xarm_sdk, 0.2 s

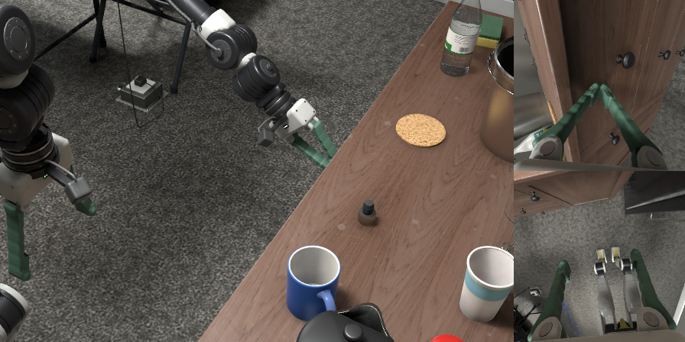R 429 62 381, 0 0 -100, 0 -100 0, 124. L 634 627 151, 78 0 -62, -61 15 -78, 0. Camera 998 -371 1153, -35 63 -69, 87 50 2
right.set_servo_cartesian([428.6, 61.5, 381.3, 180.0, 0.1, 0.0])
right.set_gripper_position(850)
left.set_servo_cartesian([633.6, 626.6, 151.5, -128.6, 6.8, -95.1])
left.set_gripper_position(0)

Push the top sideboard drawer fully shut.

right.set_servo_cartesian([429.2, 61.2, 381.0, 180.0, 0.1, 0.0])
left.set_servo_cartesian([639.2, 627.3, 156.0, -127.9, 6.9, -95.0])
